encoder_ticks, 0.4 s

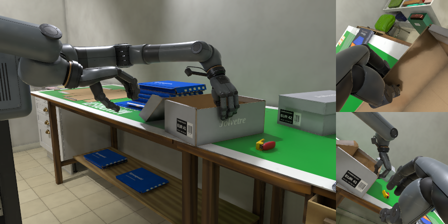R joints 105 31 -87 98 -122 7 -130, 399 290 1037, 10 57 -81, 15 80 58, 35, tips 17 21 123, 26 73 124, 6 73 124, -15 73 121. L joints -26 91 27 83 111 -60 -44, 462 647 952, 4 12 -99, -92 39 1, 0, tips 17 -40 122, 24 -53 124, 6 -51 123, -13 -49 119. Torso joints 595. Camera 1017 -96 1157, -73 65 -21, 66 75 -1
3239,2400,1060,3166,662,2128,570,35,17,21,123,26,73,124,6,73,124,-15,73,121,1754,3081,2350,2992,3311,1366,1543,0,17,-40,122,24,-53,124,6,-51,123,-13,-49,119,595

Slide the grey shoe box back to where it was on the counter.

3306,2496,958,3216,691,2025,588,35,17,21,123,26,73,124,6,73,124,-15,73,121,2128,3072,2043,2747,3325,1275,1391,0,23,-74,103,22,-33,114,6,-40,117,-13,-47,118,596
